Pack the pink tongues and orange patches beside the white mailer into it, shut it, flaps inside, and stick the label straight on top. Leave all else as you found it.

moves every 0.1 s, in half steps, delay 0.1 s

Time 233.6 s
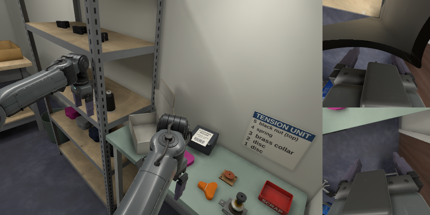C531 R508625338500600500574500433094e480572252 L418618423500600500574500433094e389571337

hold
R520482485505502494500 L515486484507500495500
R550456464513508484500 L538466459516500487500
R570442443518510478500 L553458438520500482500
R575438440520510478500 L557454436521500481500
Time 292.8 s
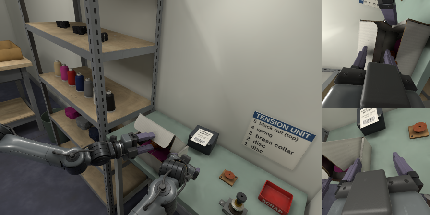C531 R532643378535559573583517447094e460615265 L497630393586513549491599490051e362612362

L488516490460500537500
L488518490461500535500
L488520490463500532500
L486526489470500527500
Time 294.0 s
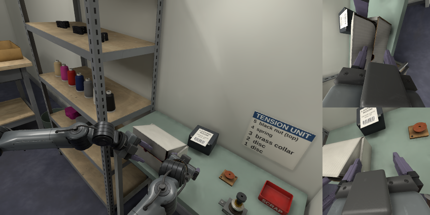C531 R532643378535559573583517446094e460615265 L492644387569566529452571449050e364613359

hold
hold
hold
L491500492
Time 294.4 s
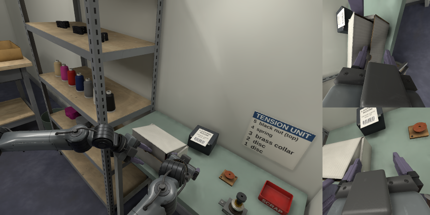C531 R532643378535559573583517446094e460615265 L491646387569567529452571449050e363613359

L483490486
L488462490
L498438499
L514446514
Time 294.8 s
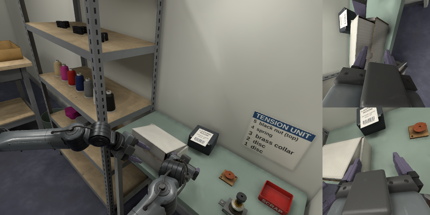C531 R532643378535559573583517446094e460615265 L490638385569567529452571448050e362613359

L524472527
R494514495 L526496529
R494502495 L519512524
R496488492 L505524509
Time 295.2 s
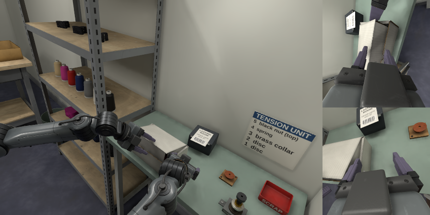C531 R532643378535559572583517446094e460615265 L495635391569567529452571448050e368612360

R502472491 L495530496
R513456490497498495500 L492536491
R519452490496498492490 L492538494
R517464498493492484500 L494534495
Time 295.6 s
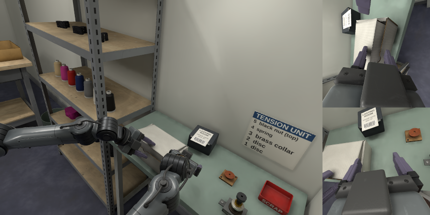C531 R534635376536561571584512447094e462614265 L494642390569567529453571448051e367612360

R511476512487486474481 L494528495e498502490
R508482519487482469500 L495522496
R508484519488482467485 L497518497
R508486519487482469500 L498514499
